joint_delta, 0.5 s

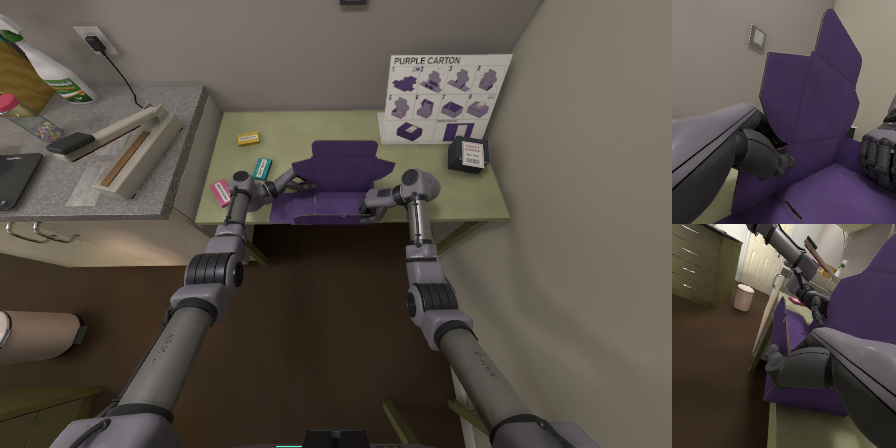R joints 34 -1 68 46 -95 -64, 564 -112 797, -14 20 -97, 26 95 16, 0, tips 53 69 98, 20 46 120, 5 48 122, -11 46 120, -29 54 109. L joints 48 5 30 91 -62 -50, 675 78 837, -1 -87 -50, -86 26 -43, 0, tips 17 -43 124, 21 -58 125, 5 -50 124, -11 -47 119, -29 -52 109. Torso joints 421. Base. Head 0 66. Camera 220 0 1511, 41 0 -91, 0 -100 0

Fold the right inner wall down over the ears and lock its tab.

R509494493486489527500t496507496i500501500m500498499r499508501l500502502 L504499494502496495500t502466481i498524488m500509495r500500500l500500500
